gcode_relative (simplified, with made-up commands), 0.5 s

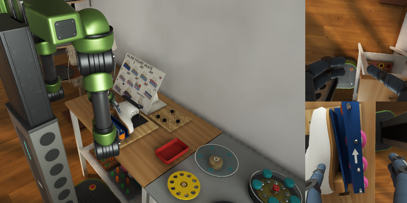R 266 9 132, 0 0 -100, -100 8 0, 126, tips 0 -74 146, 12 74 147, -12 74 147. L 203 601 81, 0 0 -100, 100 -7 0, 38, tips 0 28 129, 12 -27 131, -12 -27 130. Base. Camera -333 -908 960, 60 57 -56, 71 -71 3

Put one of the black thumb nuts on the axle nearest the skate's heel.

T1 G91 G1 X10.6 Y-44.0 Z17.1 A0.3 B0.2 C-16.0 S102.9
T1 M100 (thumb) 0.0 15.4 0.1
T1 M100 (index) 0.0 -15.6 -0.6
T1 M100 (middle) 0.0 -15.8 -0.8
